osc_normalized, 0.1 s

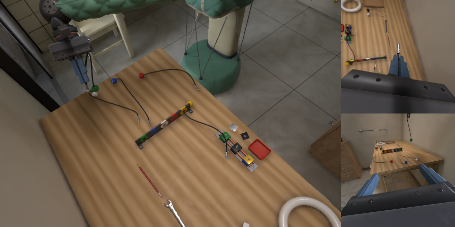R 681 -248 947, 35 92 -15, 93 -32 18, 110. L 1031 348 1134, 29 64 -71, 91 -41 0, 4. Camera 1080 892 1642, -27 -43 -86, -74 66 -10

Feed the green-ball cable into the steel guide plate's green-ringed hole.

[-0.003, 0.000, 0.002, 0.000, 0.000, 0.000, -1.00, 0.000, 0.000, 0.000, 0.000, 0.000, 0.000, 1.00]
